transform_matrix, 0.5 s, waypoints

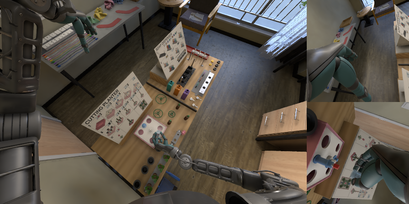R 294 -57 176, 95 5 -32, -6 100 -1, 19, tips 15 29 124, 24 62 125, 6 62 126, -10 43 56. L 679 185 600, -1 0 -100, -98 18 1, 96, tips 15 12 123, 21 -106 124, 4 -106 125, -13 -107 122. Base. Head -10 66. Camera 218 -10 894, 40 -7 -91, -17 -99 0
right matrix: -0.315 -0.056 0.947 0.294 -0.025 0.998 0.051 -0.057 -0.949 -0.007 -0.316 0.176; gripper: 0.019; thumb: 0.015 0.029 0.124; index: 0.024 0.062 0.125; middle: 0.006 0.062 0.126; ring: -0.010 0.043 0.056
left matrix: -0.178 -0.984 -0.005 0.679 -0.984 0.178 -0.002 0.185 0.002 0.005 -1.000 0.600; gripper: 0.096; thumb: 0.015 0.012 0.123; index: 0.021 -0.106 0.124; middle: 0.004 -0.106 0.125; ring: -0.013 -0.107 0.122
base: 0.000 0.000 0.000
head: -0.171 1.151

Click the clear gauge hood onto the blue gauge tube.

right matrix: -0.233 -0.010 0.972 0.294 -0.005 1.000 0.009 -0.056 -0.972 -0.003 -0.233 0.147; gripper: 0.004; thumb: 0.018 0.056 0.114; index: 0.022 0.049 0.121; middle: 0.006 0.047 0.119
left matrix: -0.178 -0.984 -0.005 0.679 -0.984 0.178 -0.001 0.185 0.002 0.004 -1.000 0.600
head: -0.168 1.150
